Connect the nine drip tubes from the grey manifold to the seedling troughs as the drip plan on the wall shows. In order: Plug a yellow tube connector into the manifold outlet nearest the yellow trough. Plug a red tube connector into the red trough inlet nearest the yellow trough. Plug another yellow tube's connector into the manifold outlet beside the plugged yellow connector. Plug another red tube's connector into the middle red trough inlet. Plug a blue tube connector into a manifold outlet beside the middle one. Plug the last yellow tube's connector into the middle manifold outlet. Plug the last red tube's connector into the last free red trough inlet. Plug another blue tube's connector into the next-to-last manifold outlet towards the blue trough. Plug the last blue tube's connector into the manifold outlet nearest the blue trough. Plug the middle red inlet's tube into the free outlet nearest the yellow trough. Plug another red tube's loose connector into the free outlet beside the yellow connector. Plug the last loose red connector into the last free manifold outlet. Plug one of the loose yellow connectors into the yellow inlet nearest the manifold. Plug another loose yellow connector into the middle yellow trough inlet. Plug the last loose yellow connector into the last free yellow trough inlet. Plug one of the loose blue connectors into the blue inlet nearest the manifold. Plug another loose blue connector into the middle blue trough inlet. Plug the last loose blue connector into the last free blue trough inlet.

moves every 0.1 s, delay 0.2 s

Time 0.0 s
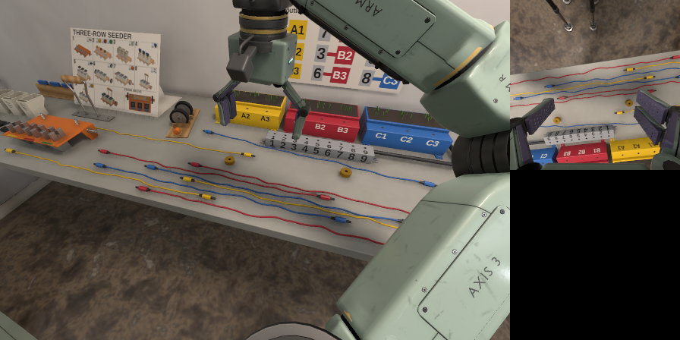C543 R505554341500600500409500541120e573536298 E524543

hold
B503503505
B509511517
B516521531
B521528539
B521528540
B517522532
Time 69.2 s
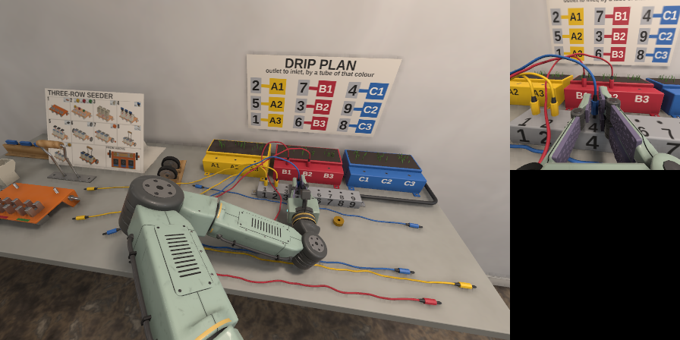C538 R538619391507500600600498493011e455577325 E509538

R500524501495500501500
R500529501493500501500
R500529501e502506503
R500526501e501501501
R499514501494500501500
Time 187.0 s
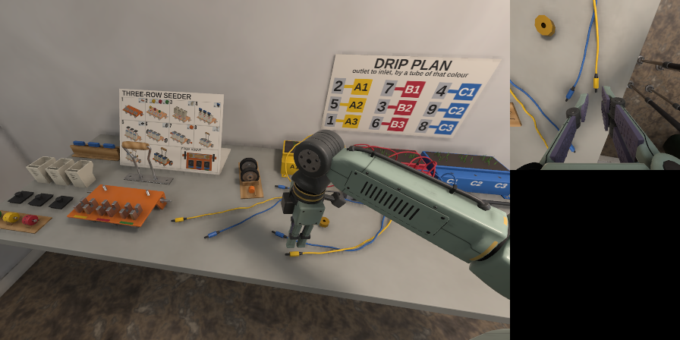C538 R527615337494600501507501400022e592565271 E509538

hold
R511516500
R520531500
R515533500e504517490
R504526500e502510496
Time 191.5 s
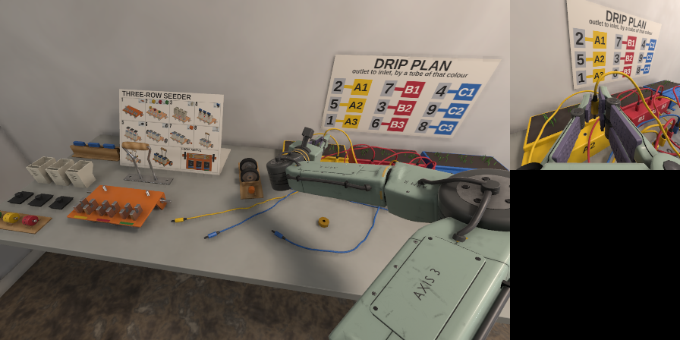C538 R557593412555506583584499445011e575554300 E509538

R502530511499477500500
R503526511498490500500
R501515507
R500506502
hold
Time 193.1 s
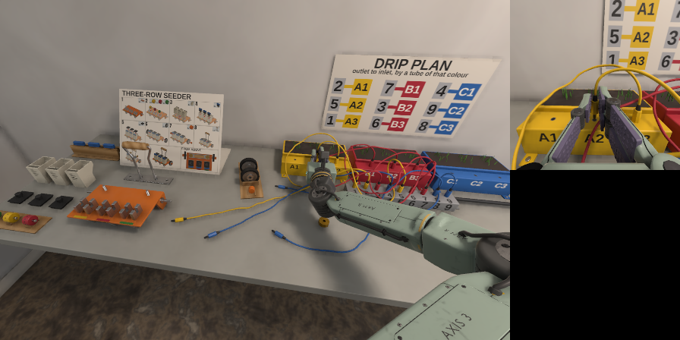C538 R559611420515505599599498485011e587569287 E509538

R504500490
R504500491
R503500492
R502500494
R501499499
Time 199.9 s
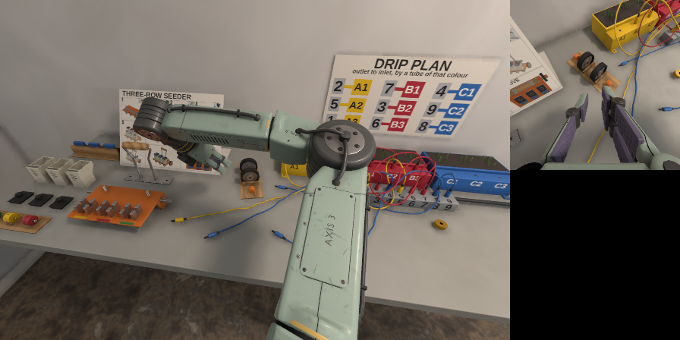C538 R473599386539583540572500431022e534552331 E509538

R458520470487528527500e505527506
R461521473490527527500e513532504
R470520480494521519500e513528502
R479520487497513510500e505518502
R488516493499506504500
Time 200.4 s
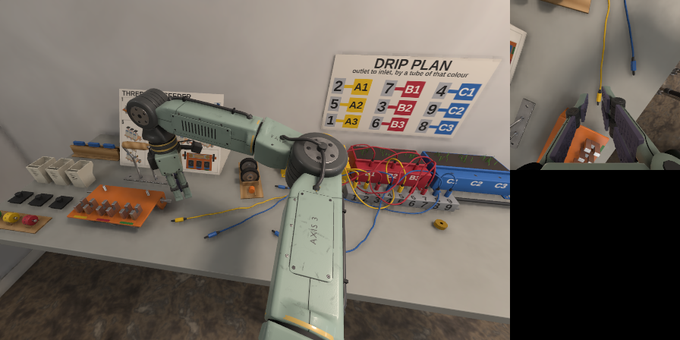C538 R448609369502600501528501404022e530562335 E509538

R496508498
R500502500
hold
hold
hold
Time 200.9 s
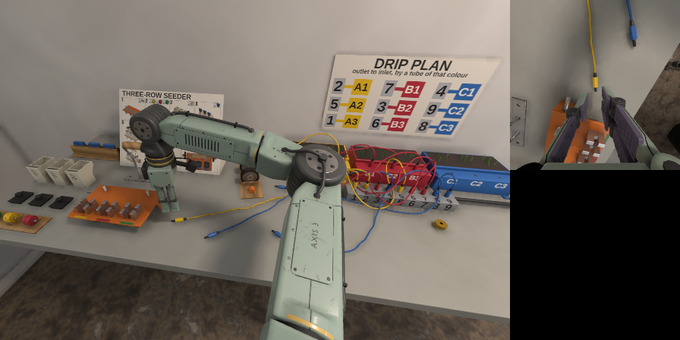C538 R442615365493600499517500401022e531567336 E509538

R512516502500498500500
R522530504500496500500
R517533503500497500500e517517496
R504526501e505509499
R499520499e499508501
R499517500
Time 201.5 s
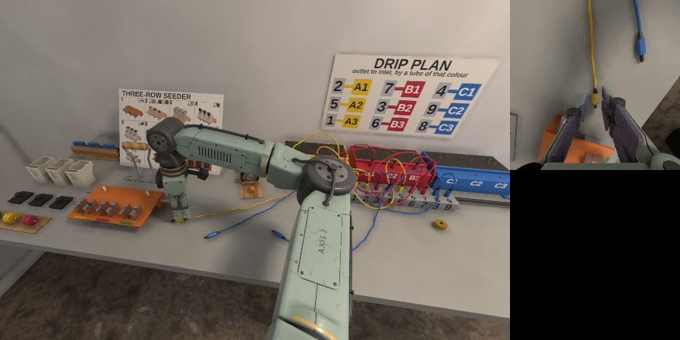C538 R448625366493600499520500402022e536573334 E509538

R499509500
R500503500
R500502500
R500502500500500500478
hold
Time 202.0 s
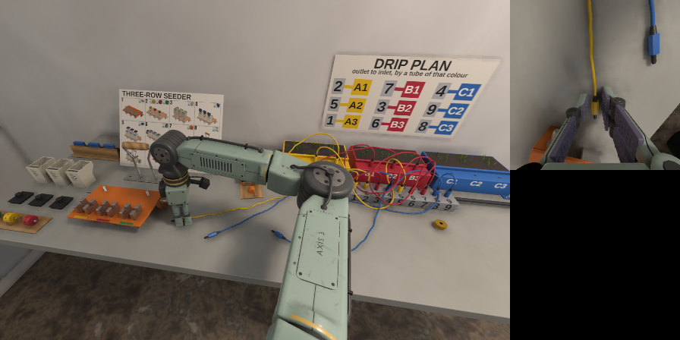C538 R448632366493600499520500402022e536576335 E509538

hold
hold
hold
hold
hold
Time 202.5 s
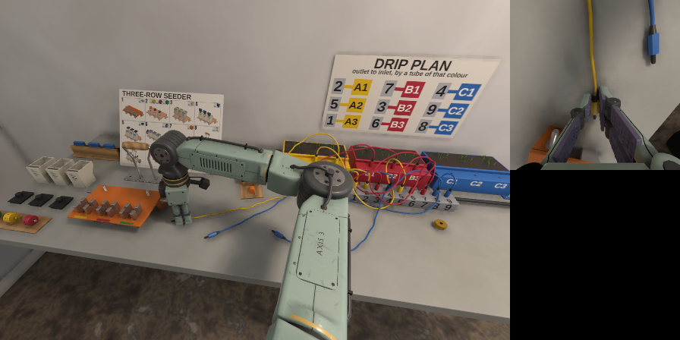C538 R448632366493600499521500402012e536576335 E509538

hold
R500498501
R501479501
R501461500
R501468500e498482499
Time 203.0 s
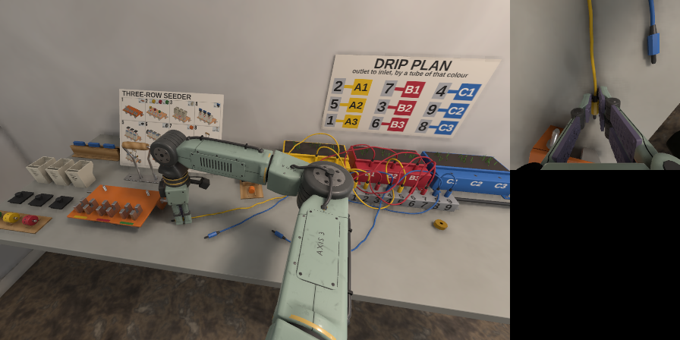C538 R448631366493600499520500402011e536576335 E509538

R500489500
hold
hold
hold
hold
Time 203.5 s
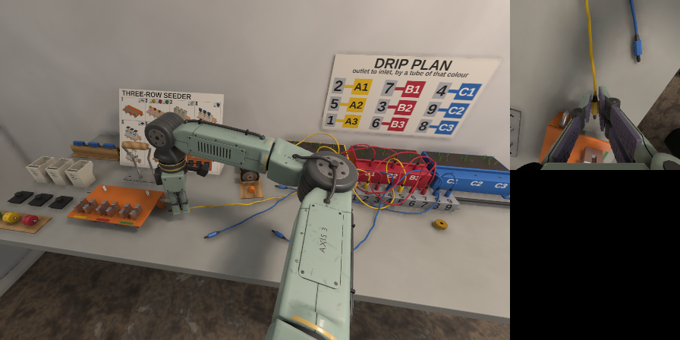C538 R448621366493600499520500402011e536570334 E509538

hold
R500501500
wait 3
R501489504
R502477509500499499500
R503465514501499497500
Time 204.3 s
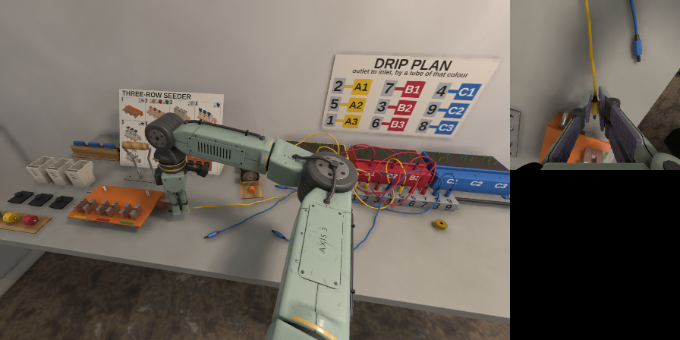C538 R448621366493600499520500402011e536570334 E509538

R505459519501498496500e486474500
R510455527502497493500e481468499
R515455534503494489500
R519461540505489484500
R523467546508485480500
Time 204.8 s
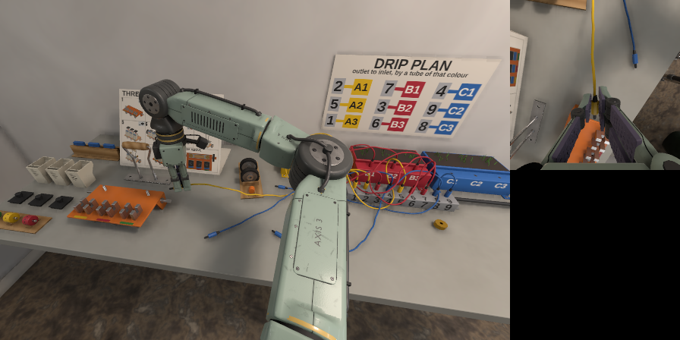C538 R450605373498600500523500403011e530559335 E509538

R524475550509484479500e467477497
R526479554511484479500e470481497
R529485555512486479500e477490498
R534489554513486479500e489494498
R541493546514487480500e509494496
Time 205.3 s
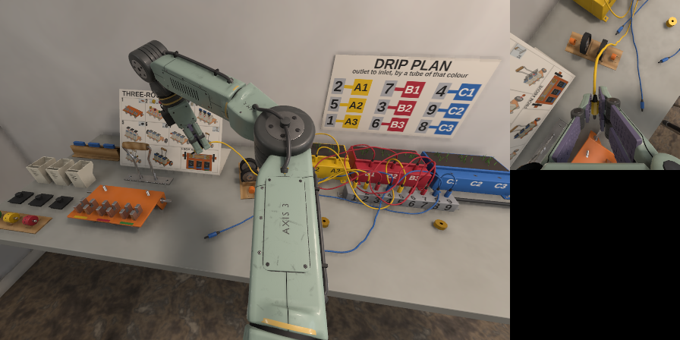C538 R463586400530594516547500412011e512547334 E509538

R550495537516488480500e528493494
R558499525516488481500e548495491
R560502512515487483500e561501488
R561504500515486484500e573513484
R561504491515485485500e580518475
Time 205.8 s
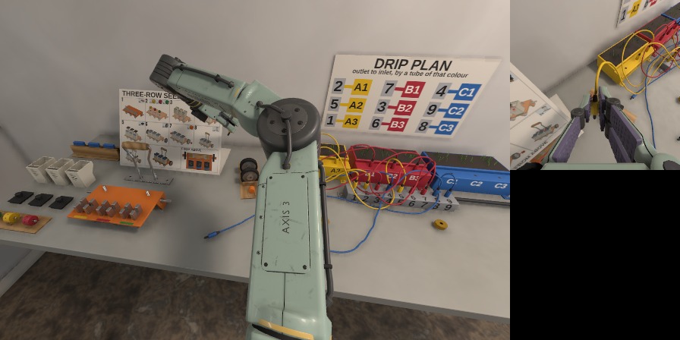C538 R487582421554570547566500425011e520544332 E509538

R556505483516483488500e580520465
R555508478517482488500e578520454
R553513478519480489500
R550520481519478490500
R541532490517477493500
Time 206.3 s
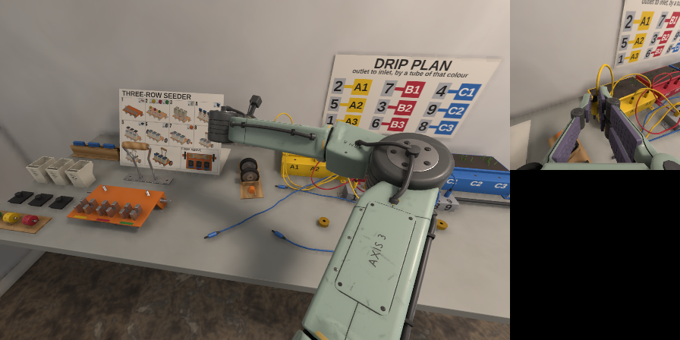C538 R518584416549537579585500447011e561552315 E509538

R532541502513479495500
R521542515508485497500
R514537525505491498500
R507525527
R504515524
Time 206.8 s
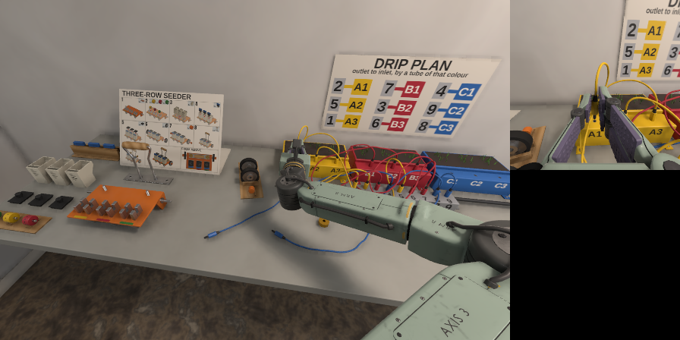C538 R538601413519508598598499481011e585570290 E509538

R502506514
hold
hold
hold
hold
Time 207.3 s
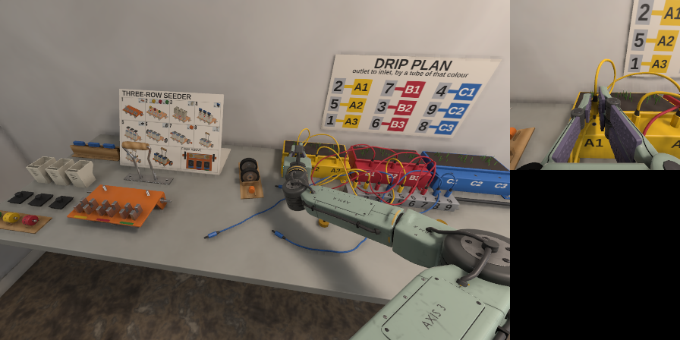C538 R540608423515506599599498485011e584577294 E509538

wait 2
R501506499501500500500
R502511498
R498509502501500499500
R492503507
R489501509
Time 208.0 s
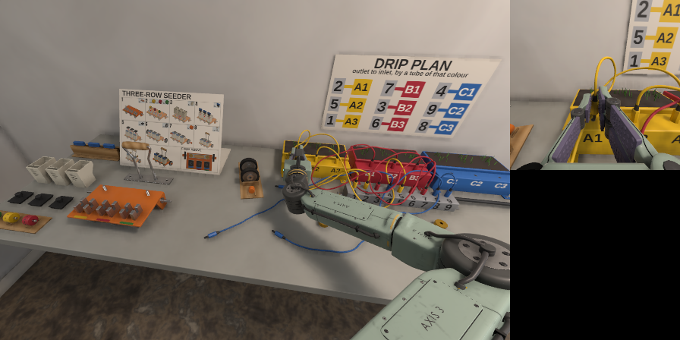C538 R541611422516505599599498484011e584580294 E509538

R489500509
R494500506
hold
R504499497
R507499494
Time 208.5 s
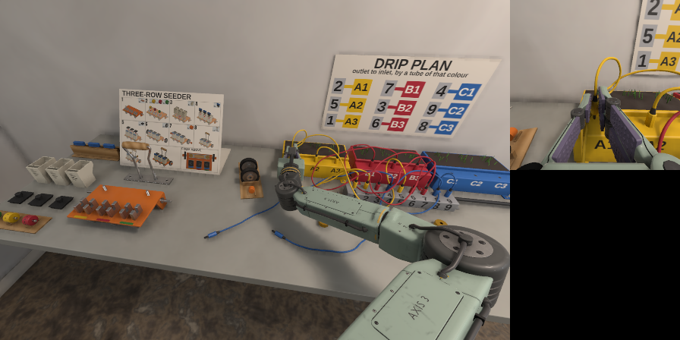C538 R536611426516505599599498484011e581581299 E509538

R509499492
R508499493
R506500496
R502500499
hold
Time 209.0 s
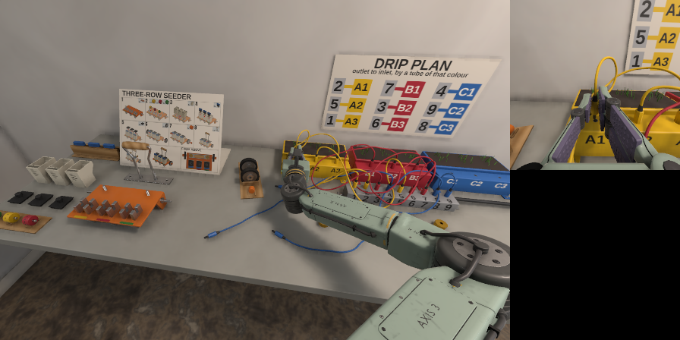C538 R540611423516505599599498484011e583581295 E509538

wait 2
R500503500
R500505499499499500500
R500507500
R500507500499500501500
R500507500
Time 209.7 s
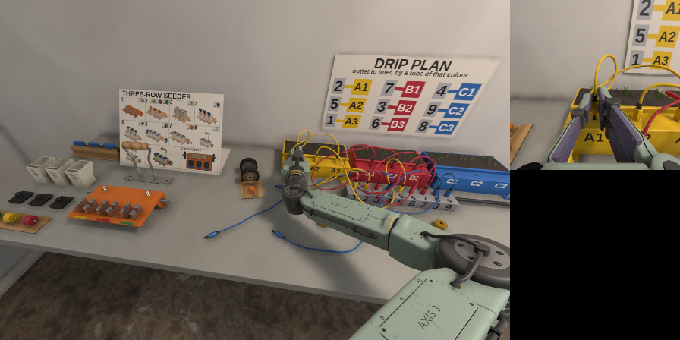C538 R540612423515505599599498485011e584581295 E509538

hold
hold
R500513501497500500500e499498502
R500519501496500500500e499500502
R500524501496500501500e499504502
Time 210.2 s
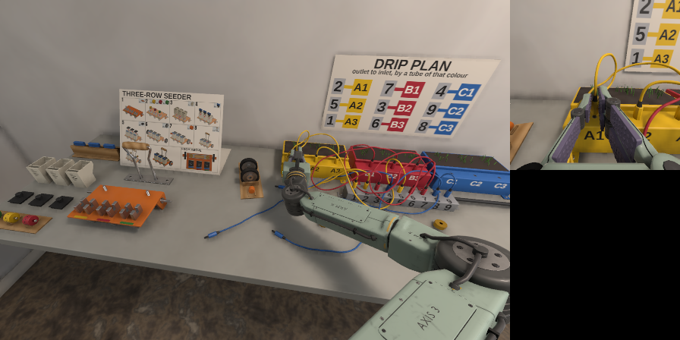C538 R540613423515505599599498485011e584582295 E509538

R500529501494500501500e498507503
R500529501e498505503
R500523501e499500502
R500517501495500502500e501497502
R500509500496500501500
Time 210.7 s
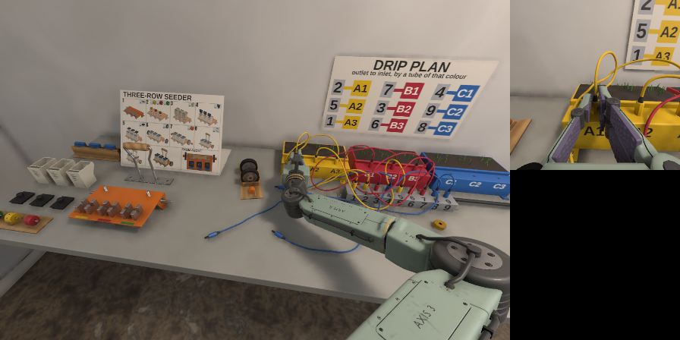C538 R540616424515505599599497485011e583584297 E509538

R500502500498500501500
R500497500500500501500
R500496500
hold
hold
